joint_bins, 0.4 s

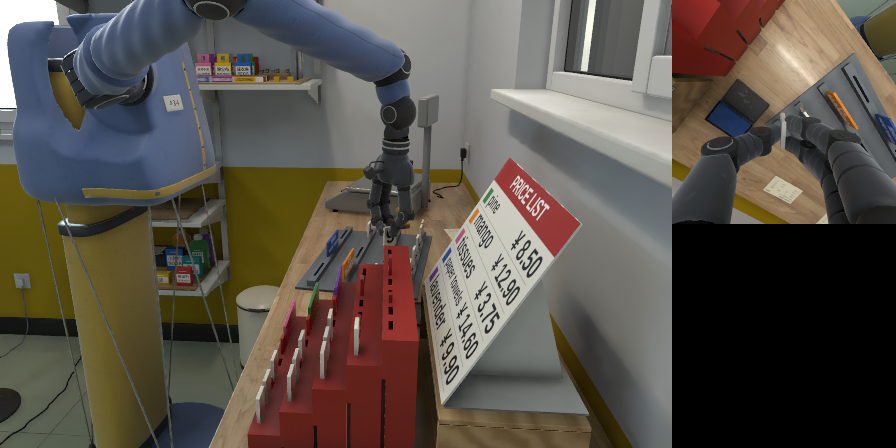R joints 113 35 -122 102 -66 18 18, 769 -198 190, -5 6 -100, -74 66 8, 0, tips 0 -13 175, 15 9 177, -15 9 177. Torso joints 832. Base. Camera 950 -1421 586, -23 92 -30, 97 24 -1

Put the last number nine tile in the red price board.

133 149 129 138 123 123 175 1 128 128 128 128 128 128 128 128 128 129 128 128 128
